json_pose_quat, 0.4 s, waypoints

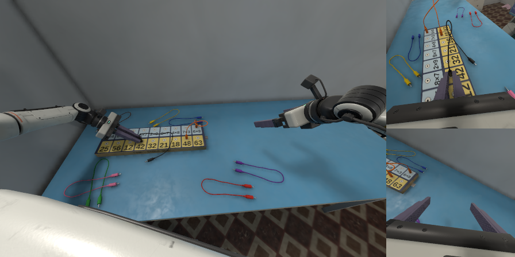R 594 -201 227, 61 24 -76, 54 -82 18, 128. L 470 395 54, 16 -69 -70, -97 -22 -1, 12. Base. Head 14 48. Camera 146 19 588, 65 16 -74, 24 -97 0
{"right": {"position": [0.594, -0.201, 0.227], "rotation": [0.016, -0.889, -0.298, -0.347], "gripper": 0.128}, "left": {"position": [0.470, 0.395, 0.054], "rotation": [0.238, 0.720, -0.576, 0.303], "gripper": 0.012}, "base": [0.000, 0.000, 0.000], "head": [0.246, 0.839]}

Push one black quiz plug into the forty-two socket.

{"right": {"position": [0.595, -0.200, 0.227]}, "left": {"position": [0.470, 0.395, 0.056], "rotation": [0.238, 0.722, -0.578, 0.297], "gripper": 0.030}}
